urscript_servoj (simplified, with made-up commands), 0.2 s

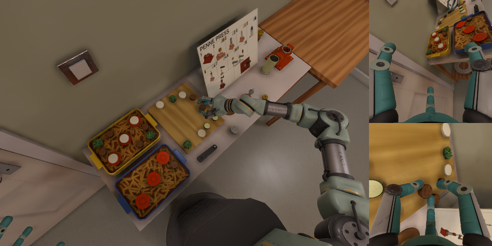R joints 69 54 -85 100 -133 44 -107, 620 -234 58, 61 36 -71, 75 -56 35, 33, tips 0 -25 146, 20 11 146, -22 14 147. L joints 1 107 -32 91 -4 66 133, 442 462 247, 57 -74 -34, -81 -58 -9, 142, tips 0 82 147, 71 -41 147, -71 -41 147. Torso joints 320. Base. Camera 336 96 840, 29 -25 -92, -50 -86 7
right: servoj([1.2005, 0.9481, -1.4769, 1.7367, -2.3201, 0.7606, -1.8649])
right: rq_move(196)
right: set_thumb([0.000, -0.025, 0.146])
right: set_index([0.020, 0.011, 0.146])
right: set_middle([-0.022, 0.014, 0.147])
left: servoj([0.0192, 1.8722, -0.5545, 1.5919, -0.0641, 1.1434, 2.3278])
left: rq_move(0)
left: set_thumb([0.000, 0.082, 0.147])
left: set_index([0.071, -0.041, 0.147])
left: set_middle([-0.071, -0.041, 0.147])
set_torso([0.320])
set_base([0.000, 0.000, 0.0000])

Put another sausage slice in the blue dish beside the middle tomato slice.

right: servoj([1.2140, 0.9505, -1.4763, 1.7436, -2.3102, 0.7741, -1.8713])
right: rq_move(223)
right: set_thumb([0.000, -0.022, 0.146])
right: set_index([0.020, 0.011, 0.145])
right: set_middle([-0.020, 0.012, 0.146])
left: servoj([0.0184, 1.8722, -0.5532, 1.5918, -0.0644, 1.1430, 2.3286])
set_base([0.000, 0.000, 0.0002])
